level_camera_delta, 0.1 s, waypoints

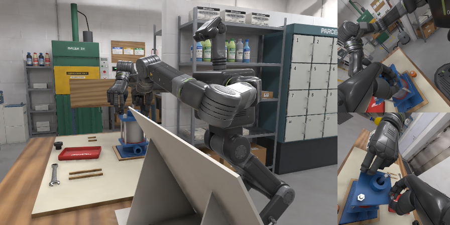R -203 160 1006, -1 100 -10, -13 -10 -99, 6, tips 11 33 123, 24 54 125, 6 53 125, -10 40 61, -21 40 55. L -92 158 953, -3 100 9, 32 10 -94, 5, tips 16 -38 124, 24 -59 125, 6 -56 124, -10 -40 59, -21 -40 53. Base. Camera 343, 0 16 99, 100 -1 0

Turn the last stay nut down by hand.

R504500500500574500494t506509498i498494498m500493497r500501496l500501497 L500500501500574500495t499493497i498506498m500503499r500498497l500500499 B500500500
